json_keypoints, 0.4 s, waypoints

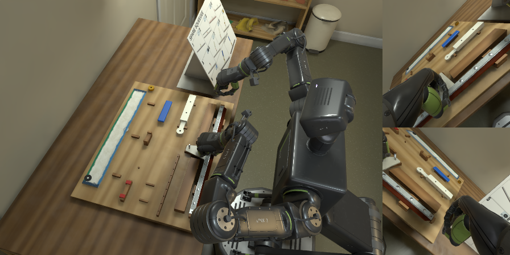R 355 -227 70, 0 1 -100, 99 14 0, 0, tips 15 41 106, 20 50 107, 7 46 61, -10 43 55, -22 43 49. L 354 35 39, 0 1 -100, -99 15 1, 0, tips 16 -41 106, 19 -50 107, 7 -45 62, -10 -44 55, -22 -42 50. Base. Camera 289 621 945, 13 -59 -79, -96 -27 4
{"right": {"points": [354.6, -228.5, 190.1, 345.0, -228.6, 70.1, 364.8, -225.7, 70.1], "thumb": [15.2, 40.9, 106.0], "index": [19.6, 50.1, 107.5], "middle": [6.8, 45.8, 61.1], "ring": [-10.4, 43.4, 54.6], "little": [-22.4, 42.8, 49.5]}, "left": {"points": [355.0, 33.9, 158.8, 344.6, 36.2, 38.9, 364.4, 33.2, 38.8], "thumb": [16.5, -40.8, 106.2], "index": [19.4, -50.4, 107.4], "middle": [6.7, -45.0, 62.0], "ring": [-10.0, -43.7, 55.5], "little": [-22.0, -41.8, 50.4]}, "base": [0.0, 0.0, 0.000]}

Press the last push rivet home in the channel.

{"right": {"points": [354.7, -228.5, 189.9, 344.9, -228.8, 69.9, 364.8, -226.0, 70.0], "thumb": [17.2, 40.9, 105.0], "index": [19.5, 50.2, 106.4], "middle": [6.8, 44.6, 66.6], "ring": [-10.5, 41.4, 58.6], "little": [-21.3, 40.6, 53.6]}, "left": {"points": [353.9, 34.5, 146.0, 343.4, 36.6, 26.1, 363.2, 33.6, 25.9], "thumb": [19.5, -52.1, 98.5], "index": [22.5, -40.6, 99.8], "middle": [6.7, -44.8, 64.0], "ring": [-10.5, -43.0, 55.7], "little": [-21.3, -41.4, 51.6]}}
